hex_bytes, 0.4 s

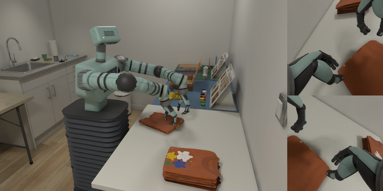R 135 604 1157, -20 93 32, 74 36 -57, 25, tips 13 20 104, 18 58 105, 3 58 105. L 226 600 1282, -35 92 15, -67 -36 65, 25, tips 12 -20 105, 18 -59 105, 3 -58 106. Base. Camera 690, -1 35 94, 100 3 0

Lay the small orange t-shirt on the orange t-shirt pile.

7FD80380C81583285BB008008008008008008008008008008127848027E184773BB06800800800800800800800800800800800800
